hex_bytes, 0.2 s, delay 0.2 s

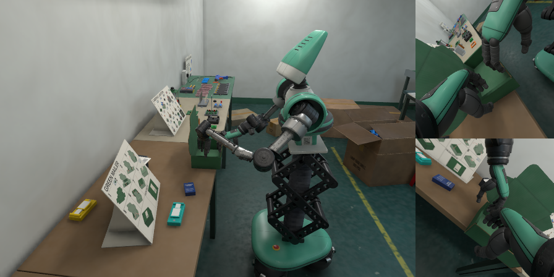R 103 717 1409, -20 98 -1, -98 -20 -2, 61, tips 15 9 124, 21 85 125, 4 86 126, -12 85 122, -28 87 109. L -11 717 1382, -7 100 2, -12 1 -99, 36, tips 15 -21 124, 21 -72 125, 4 -72 126, -12 -73 122, -28 -75 109. Base. Camera 824, 0 41 91, 100 0 0

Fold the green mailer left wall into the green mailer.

73E7788487CC8048695F880080080080080080080080080080080080080080080081281A88880D80E805A12800800800800800800800800800800800800800800800800800800
